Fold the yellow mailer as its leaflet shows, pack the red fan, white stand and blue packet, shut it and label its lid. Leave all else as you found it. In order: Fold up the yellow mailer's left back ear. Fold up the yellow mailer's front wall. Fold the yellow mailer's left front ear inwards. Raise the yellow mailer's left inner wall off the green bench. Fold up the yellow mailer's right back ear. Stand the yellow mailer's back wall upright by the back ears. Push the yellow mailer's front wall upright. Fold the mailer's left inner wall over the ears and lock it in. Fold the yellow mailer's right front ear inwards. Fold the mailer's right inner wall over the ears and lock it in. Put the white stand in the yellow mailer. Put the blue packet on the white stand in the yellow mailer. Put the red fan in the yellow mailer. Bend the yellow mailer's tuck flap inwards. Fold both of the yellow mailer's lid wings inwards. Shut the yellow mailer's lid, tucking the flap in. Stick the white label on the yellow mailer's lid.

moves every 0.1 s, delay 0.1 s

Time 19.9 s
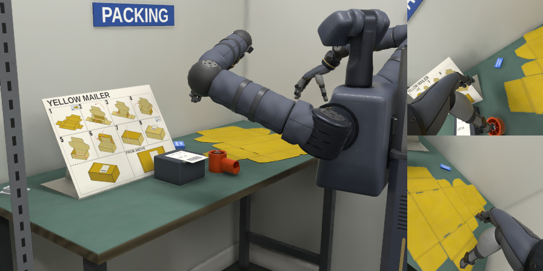C513 R607575724500600500414500551096t515488623i521606624m504606625r487607622l472604602e684511658 L508565649500600500586500449096t515512623i521394624m504394625r487393622l472396602e502537563

hold
R500499500 L500499500
R500496500e500496500 L500496500e500496500
R500491500e500491500 L500491500e500491500
R500487499e500486500 L500486499e500486500
R500483499e500482500 L500483499e500483500
R500479500e500480500 L500479500e500480500
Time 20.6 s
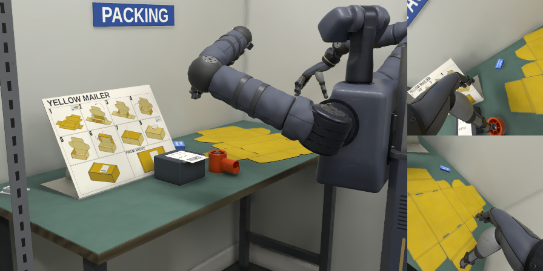C513 R607570724500600500414500551096t515488623i521606624m504606625r487607622l472604602e684506658 L508560649500600500586500449096t515512623i521394624m504394625r487393622l472396602e502531563

R500476500e500479499 L500476500e501478500
R500476500e500479499 L500476500e501478500
R500476500e500479499 L500477500e500479500
R500478500e500480500 L500479500e500479500
R500480500e500480500 L500480499e500480500
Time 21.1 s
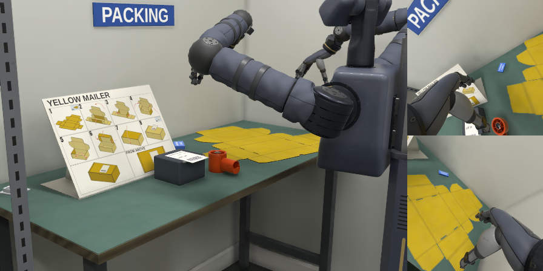C513 R607557724500600500414500551096t515488623i521606624m504606625r487607622l472604602e684494658 L508548649500600500586500449096t515512623i521394624m504394625r487393622l472396602e502520563

R500480500e500480500 L500480499e500480500
R500480500e500480500 L500480500e500480500
R500481499e500480500 L500481500e500481500
R500480499e500480500 L500480500e500480500
R500480500e500480500 L500480500e500480500
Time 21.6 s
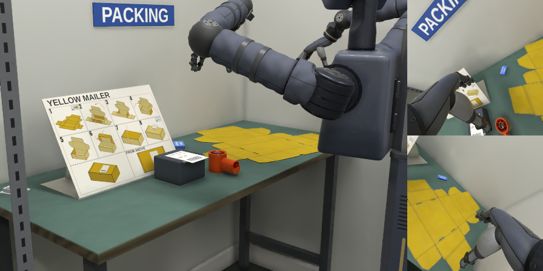C513 R607546723500600500414500551096t515488623i521606624m504606625r487607622l472604602e684483658 L508537649500600500586500449096t515512623i521394624m504394625r487393622l472396602e502509563

R500481500e500480501 L500481500e500480500
R500480500e500480501 L500480500e500480500
R500480500e500480500 L500480499e500480500
R500480500e500480500 L500480499e500481500
R500479500e500480500 L500479500e500480500
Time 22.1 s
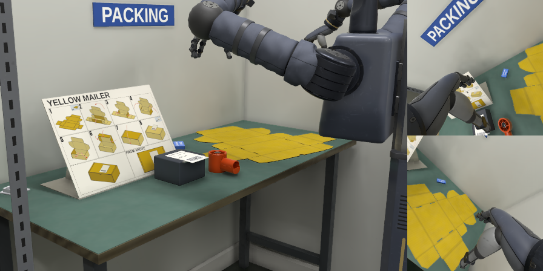C513 R607535724500600500414500551096t515488623i521606624m504606625r487607622l472604602e684472658 L508526649500600500586500449096t515512623i521394624m504394625r487393622l472396602e502498563

R500480500e500480500 L500480500e500480500
R500480500e500480500 L500480500e500480500
R500480499e500480500 L500480500e500480500
R500479499e500480500 L500479500e500479500
R500480500e500480500 L500480499e500480500
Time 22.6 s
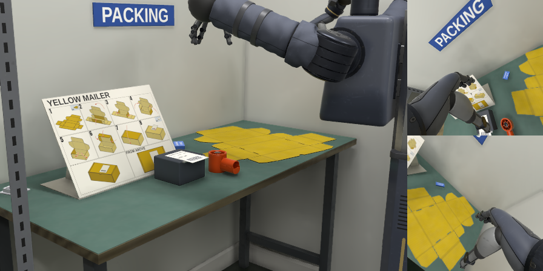C513 R607524724500600500414500551096t515488623i521606624m504606625r487607622l472604602e684461658 L508515649500600500586500449096t515512623i521394624m504394625r487393622l472396602e502487563

R500480500e500480500 L500481499e500481500
R500480500e500480500 L500481500e500480500
R500481500e500480500 L500480500e500480500
R500481500e500480500 L500480500e500480500
R500480499e500480500 L500480500e500480500
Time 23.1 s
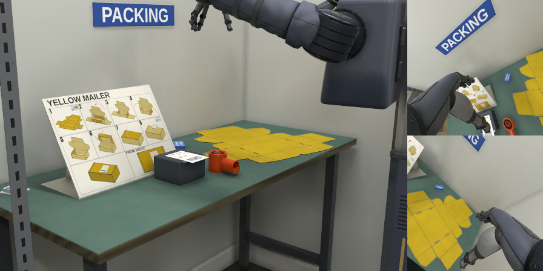C513 R607513724500600500414500551096t515488623i521606624m504606625r487607622l472604602e684450658 L508504649500600500586500449096t515512623i521394624m504394625r487393622l472396602e502476563

R500480499e500480500 L500481500e500480500
R500484500e500481501 L500484499e499482500
R500488500e500483502 L500488499e498485499
R500493500e500490501 L500493500e499491500
hold
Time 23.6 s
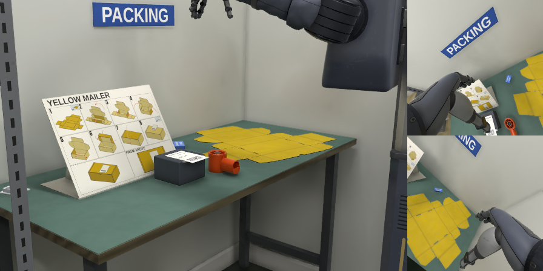C513 R607505724500600500414500551096t515488623i521606624m504606625r487607622l472604602e684441658 L508495649500600500586500449096t515512623i521394624m504394625r487393622l472396602e502467563

L500499500
hold
hold
hold
L500500500
L499502500500502499500
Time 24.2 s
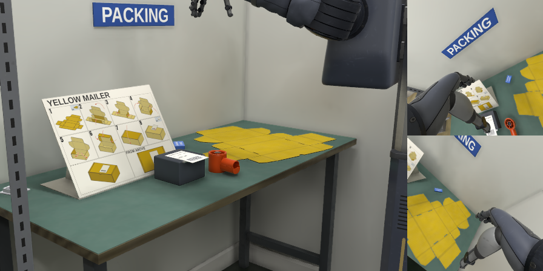C513 R607505724500600500414500551096t515488623i521606624m504606625r487607622l472604602e684441658 L508495649500600500586500449096t515512623i521394624m504394625r487393622l472396602e502467563

L499507501499505498500
L498512501498508497500e493516498
L497517500498511495500e491523499
L496522500498514494500e490528497
L495527500498516494500e490533496
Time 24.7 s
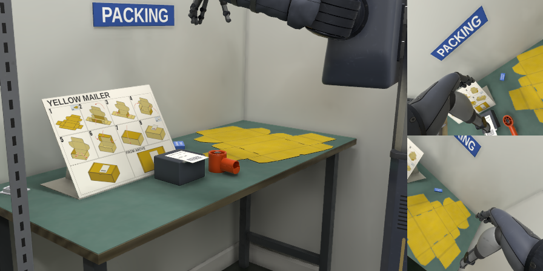C513 R607505724500600500414500551096t515488623i521606624m504606625r487607622l472604602e684441658 L508503650507600496575492435096t515512623i521394624m504394625r487393622l472396602e498477562

L494531499499518494500e490539494
L493534498500520493500e490546489
L491537496501521493500e492548488
L490540494503521495500e495550484
L488543491505521496500e498553481
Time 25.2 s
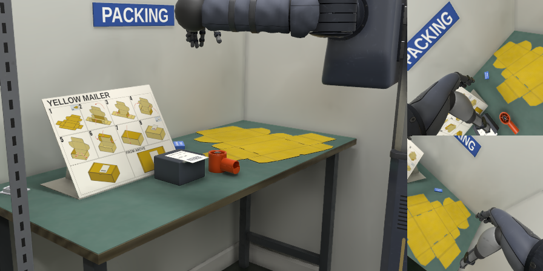C513 R607505724500600500414500551096t515488623i521606624m504606625r487607622l472604602e684442658 L504522648516598492545486412096t515512623i521394624m504394625r487393622l472396602e494501556

L487544489506520497500e502553479
R500500499 L486548486506519499500e506553477
L485549484507517500500e510551475
L485549482508515502500e513548474
L486548480508513503500e515543473
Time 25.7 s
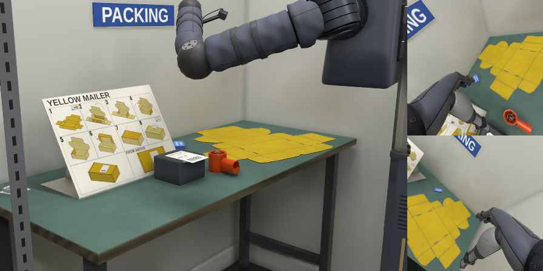C513 R607505724500600500414500551096t515488623i521606624m504606625r487607622l472604602e684441658 L495551640515599500510499400096t515512623i521394624m504394625r487393622l472396602e498529543

L487546478507511504500e516538473
L488544477506510505500e517533474
L490541477505509506500e518529476
L491537478504507506500e517524478
L493531480503505506500e515519481
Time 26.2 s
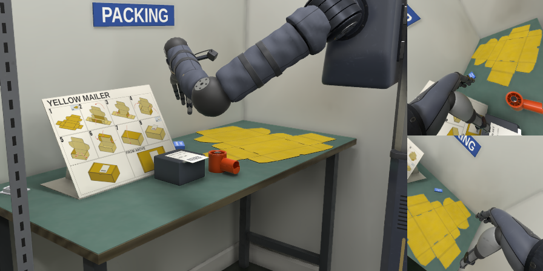C513 R607505724500600500414500551096t515488623i521606624m504606625r487607622l472604602e684441658 L489571629508599508494508401096t515512623i521394624m504394625r487393622l472396602e507547529

L494526483502504505500e513514484
L496520486501503504500e510510488
L498513491501502503500e507507492
L499506495
hold
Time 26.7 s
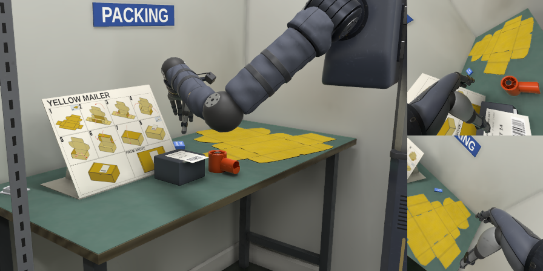C513 R607505724500600500414500551096t515488623i521606624m504606625r487607622l472604602e684441658 L487581622501599511488511401096t515512623i521394624m504394625r487393622l472396602e512552523

hold
L500500500
R499500500
R496500499500499502500
R492501499500497504500
R487502499500495506500e502507508
R481502499500493508500e500507511
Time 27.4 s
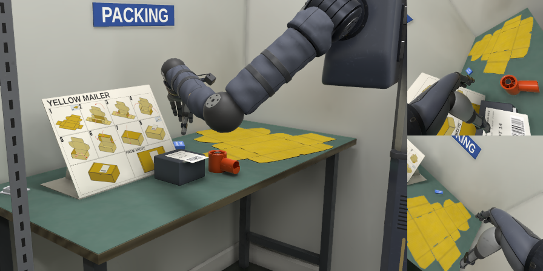C513 R604505723496600500413497549096t515488623i521606624m504606625r487607622l472604602e685443660 L487581622501599510489511401096t515512623i521394624m504394625r487393622l472396602e512552523

R476502497500492510500e501511515
R472502497501491513500e503515517
R468501497501490515500e503518520
R465500497502491517500e502522523
R463498497502492518500e501524524
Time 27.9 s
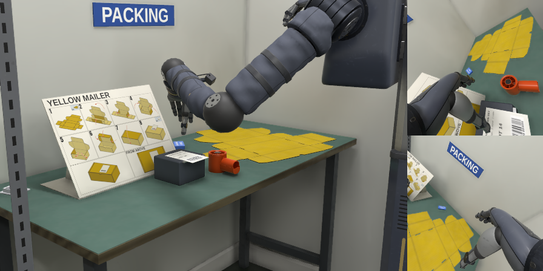C513 R588506722474596499409476533096t515488623i521606624m504606625r487607622l472604602e685452670 L487581622501599510489511401096t515512623i521394624m504394625r487393622l472396602e512552523

R461497497502493519500e499527526
R460496499502495520500e497531528
R460496500503497521500e495534528
R461497501502499520500e491536529
R461500501501501518500e489539529
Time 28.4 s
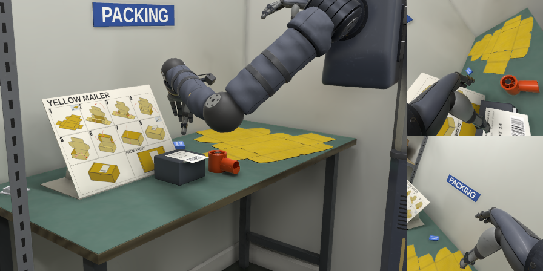C513 R563503721438578499423440523096t515488623i521606624m504606625r487607622l472604602e683468685 L487581622501599510489511401096t515512623i521394624m504394625r487393622l472396602e512552523

R461503501500503515500e485542529
R462509500499505511500e482544527
R462514497498505508500e478545525
R462520492497504504500e473544523
R461525485495503499500e469546520
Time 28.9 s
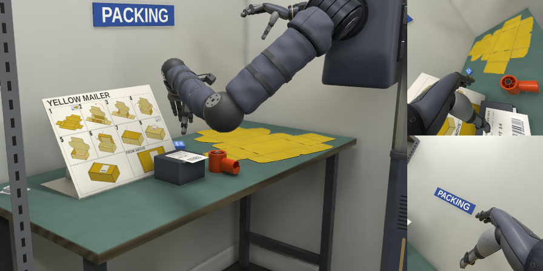C513 R544507721425566502438428529096t515488623i521606624m504606625r487607622l472604602e672491700 L487581622501599510489510401096t515512623i521394624m504394625r487393622l472396602e512552523

R462535481494502492500e465546518
R467549482493502485500e461543514
R475560486495501479500e462540509
R483561489501498476500e465539504
R489553492508494476500e468534501
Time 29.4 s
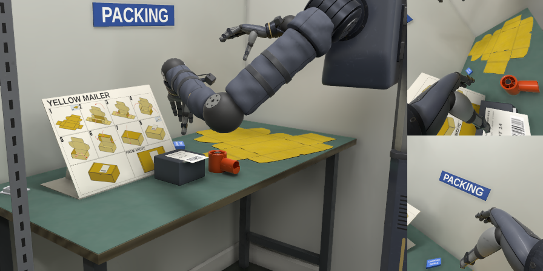C513 R528533712443582496423449538096t515488623i521606624m504606625r487607622l472604602e652515706 L487581622501599510489511401096t515512623i521394624m504394625r487393622l472396602e512552523

R493545492511489478500e471528499
R495539489511485480500e473525497
R496537485510483482500e474525495
R497534481509480483500e474524494
R499531478507477484500e474522493
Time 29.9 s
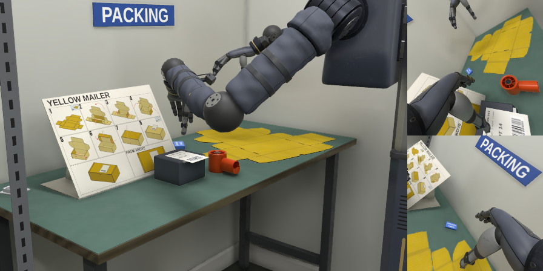C513 R525559704482598504402481504096t515488623i521606624m504606625r487607622l472604602e637529704 L487581622501599510489510401096t515512623i521394624m504394625r487393622l472396602e512552523

R500527476506476486500e475521491
R501524474505475488500e477520490
R501521473503474490500e478518490
R501518473501474492500e479516490
R501515474500475494500e480514489
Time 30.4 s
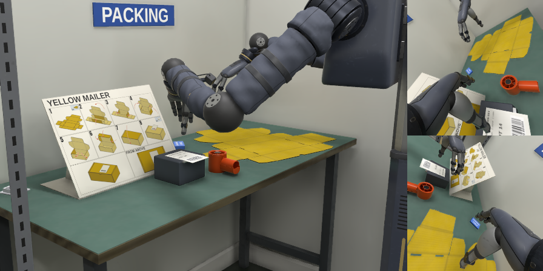C513 R526571692499600507408502461096t515488623i521606624m504606625r487607622l472604602e624539699 L487581622501599510489511401096t515512623i521394624m504394625r487393622l472396602e512552523

R502512475500476495500e482513489
R502509476499478497500e484511490
R502507478498479498500e486510491
R502506481498481499500e487509491
R501505484498484499500e489507492
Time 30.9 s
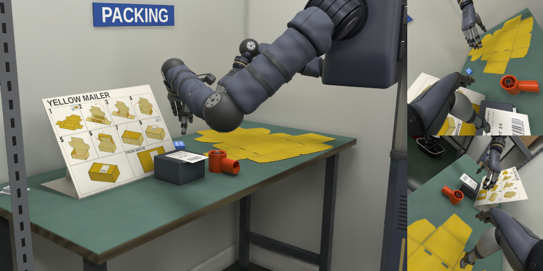C513 R528577679503600506433507426096t515488623i521606624m504606625r487607622l472604602e616546693 L487581622501599510489510401096t515512623i521394624m504394625r487393622l472396602e512552523

R501503486498487500500e491506493
R501502489498490500500e493504495
R501501492499492500500e495503496
R501500495499495500500
hold
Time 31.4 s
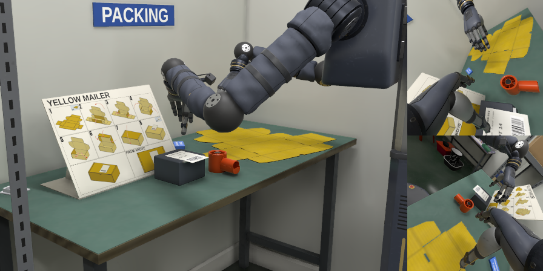C513 R528578672502600504450504413096t515488623i521606624m504606625r487607622l472604602e612548691 L487581622501599510489511401096t515512623i521394624m504394625r487393622l472396602e512552523

hold
hold
B500500495
B500500482
L500500501 B500500464
R501500502 B500500448
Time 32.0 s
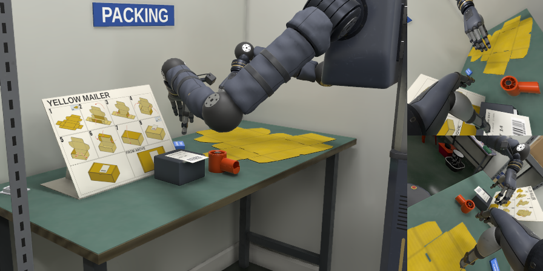C513 R531578675502600503447504415096t515488623i521606624m504606625r487607622l472604602e618548691 L489581626502599511485511402096t515512623i521394624m504394625r487393622l472396602e510552529

L502499503 B500500439
R502500502 B500500435
R501500500 L501500500500501500500 B500500437
L500500499 B500500445
B500500458
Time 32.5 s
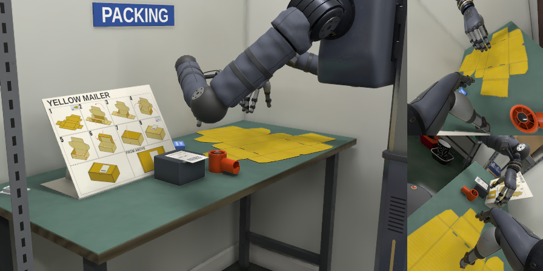C513 R558579692503600502429504430096t515488623i521606624m504606625r487607622l472604602e646548687 L505581655504599510462511408096t515512623i521394624m504394625r487393622l472396602e503552555

R499500499 L499500499 B500500474
B502500489
R498500498 L498500498500499500500 B512500489
B527499475
L498502503500500500500 B541499460
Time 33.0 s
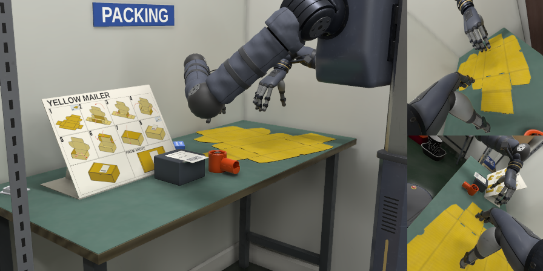C513 R566578698503600503423504436096t515488623i521606624m504606625r487607622l472604602e652548688 L511580665505599510455511411096t515512623i521394624m504394625r487393622l472396602e498552568

R500504507 B549498454
L500502505 B549498454
B540498461
R501497496 B525499476
L502497494 B509500492
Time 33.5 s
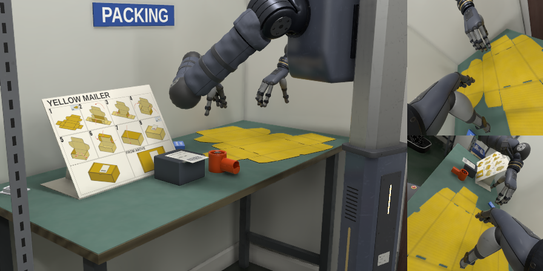C513 R573579726504600501414504449096t515488623i521606624m504606625r487607622l472604602e656548700 L513582703506599508441510420096t515512623i521394624m504394625r487393622l472396602e486552604

R500496494 L501497493
hold
hold
hold
hold
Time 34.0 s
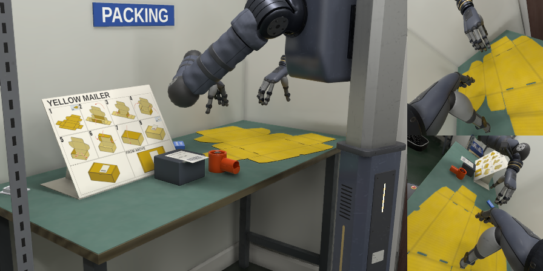C513 R573578725503600502414504449096t515488623i521606624m504606625r487607622l472604602e655548700 L513581702506599509441511420096t515512623i521394624m504394625r487393622l472396602e486552603

hold
hold
hold
Li499500500m500510500r500504501
Li497500500m500534493r500524499l501512505
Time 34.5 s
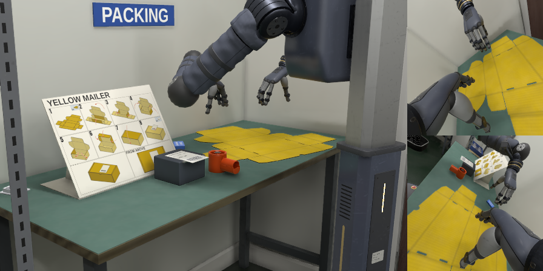C513 R573578725503600502414504449096t515488623i521606624m504606625r487607622l472604602e655548700 L513581702506599509441511420096t515512623i521394624m504397625r488394622l472396602e486552604

Li495500500m501554471r501557481l504543504
Lm502547457r502558455l507562480
Li497500500m502524463r503535451l505547455
Lr501509469l502519458
Lm500502493l500501480
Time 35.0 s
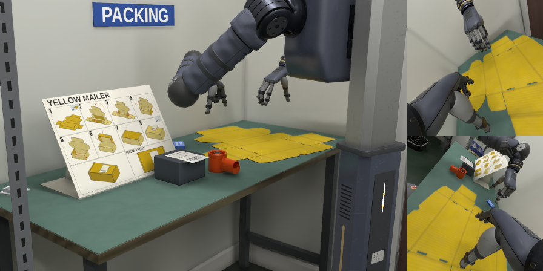C513 R573578725504600502414504449096t515488623i521606624m504606625r487607622l472604602e655548700 L513581702506599509441511420072t515512623i515395624m506456579r490460572l478462567e486552604

Lm500501495r500500495l501499493
Lr500500498l501500498
Ri499500500m500490500r500497501 Lm500500498r500500498l501500498
Ri497500500m500466493r500476499l501488505 Ll500500499
Ri495500500m501446471r501442481l505457504
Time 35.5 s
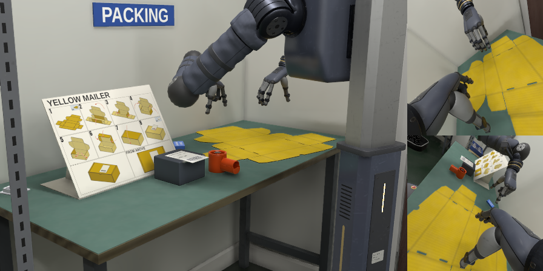C513 R573578725504600502414504449096t515488623i520606624m504599625r487604622l472604603e655548700 L513581702506599509441511420071t515512623i515395624m506457574r490460567l479461560e486552604

Ri495500500m502453457r502442455l507438480
Rm501476463r503465451l505452456
Rl502481460
Rm501498493l501499477
Rm501499495l501501495
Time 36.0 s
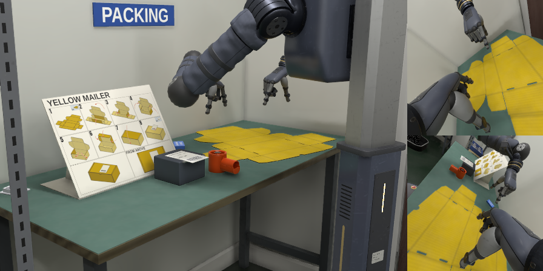C513 R573578725503600502414504449072t515488623i515605624m506544578r490539571l478538565e655548700 L513581702506599509441511420071t515512623i515395624m506457574r490460567l479461560e486552604

Rr500501496l500501496
R500502500m500500498r500500498l500500498 L500502500t500495501i500509501
R500511500r500500498 L500511500t500488501i500516500
R501522500r500500499l500500499 L501522500t500487501i500515496
R502532500 L502532500t500489498i500514487
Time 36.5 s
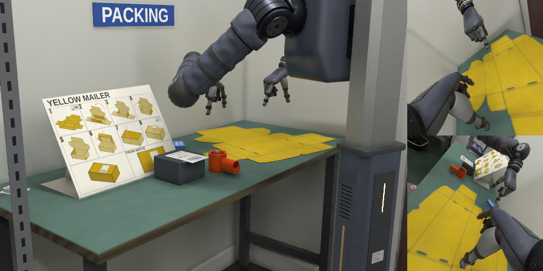C513 R573583725504600502414504449072t515488623i515605624m506543574r490540567l479539560e656549699 L513586702506599508441511420052t515501624i515411623m506457574r490460567l479461560e487553603

R502539500 L502539500t500490492i501512484
R502541500 L502541500t500487484i501510489
R502538500 L501538500t500490485i501510495
R501529500 L501530500t501489490
R500520500 L501520500t501492497i500501499
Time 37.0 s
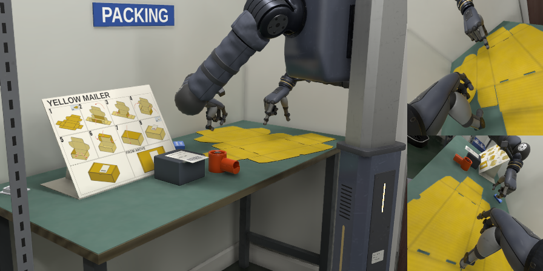C513 R574602725504600501414504449072t515488623i515605624m506543574r490540567l478539559e655554694 L514605702506599508441510420027t516484608i517428608m506457574r490460567l479461560e493559602

R500510500501500500500 L500509500t500493498i501508498m500500498r500499498l500500498
Lt500498499i500502500m500499500r500499499l500500499
Lt500499500
Lt501498500m500500501r500500501l501500501
Lt501494498i501507497m500500499r500500499l501500499
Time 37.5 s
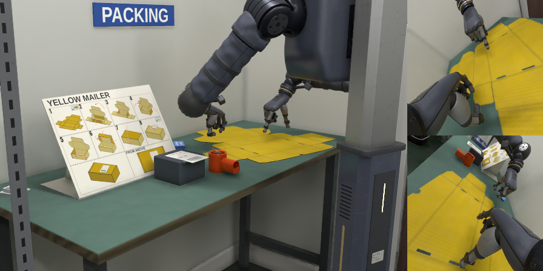C513 R574606726504600502414504449072t515488623i515605624m506543574r490540567l478539559e655555693 L514608702506599509441511420018t516477606i517432607m506456574r490459566l478461559e493559602

Lt500499500i500499500m500501500r500500501l500500501
Lt500501501
Lm500500501r500500501l500500501
hold
hold
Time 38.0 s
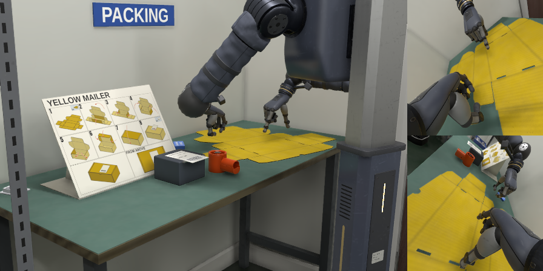C513 R574606726504600502414504449072t515488623i515605624m506543574r490540567l478539559e655555693 L514608702506599509441511420016t517475607i517431607m506457574r490460567l478461560e493559602

R500501500 L500502500
R500510500 L500511500
R500520500 L501520500
R500525500500500501500 L501523500
R500523500 L500520501
R501518500 L499511500
